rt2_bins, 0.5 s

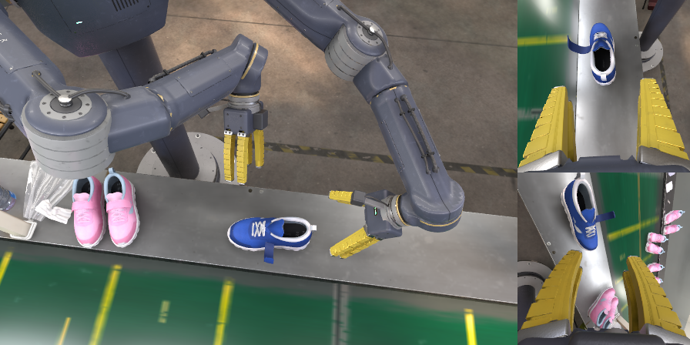R 499 120 228, 57 -30 -76, 44 -67 59, 71. L 685 258 148, -34 -55 -77, -85 52 0, 105. Camera 800 -1 952, -36 19 -91, 46 89 0

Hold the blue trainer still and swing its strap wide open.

1 128 128 128 128 128 128 93 128 128 128 128 128 128 11
